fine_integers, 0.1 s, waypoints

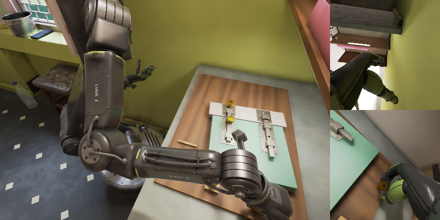R 260 -671 840, -1 1 -100, 83 -55 -1, 21, tips 15 28 124, 24 64 126, 6 63 124, -10 40 59, -21 40 54. L 227 188 798, 62 28 73, -45 89 3, 96, tips 15 12 123, 21 -106 124, 4 -106 125, -13 -107 122, -28 -104 102. Base. Camera -2 -711 1344, 24 65 -72, 92 -38 -3
25989,-67084,83983,-27550,-14839,8,2070,1451,2785,12403,2393,6401,12562,590,6307,12425,-977,3999,5924,-2110,3979,5383,22662,18784,79791,-1430,7439,4557,9600,1503,1206,12306,2110,-10573,12421,396,-10627,12528,-1255,-10688,12155,-2815,-10442,10219,0,0,0

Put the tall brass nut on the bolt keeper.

26017,-67088,83927,-27572,-14892,-51,649,1555,3097,12301,2313,6053,12459,607,6366,12445,-977,4199,5924,-2062,3997,5305,22680,18797,79784,-1436,7450,4555,9600,1503,1206,12306,2110,-10573,12421,396,-10627,12528,-1255,-10688,12155,-2815,-10442,10219,-27,-11,-6
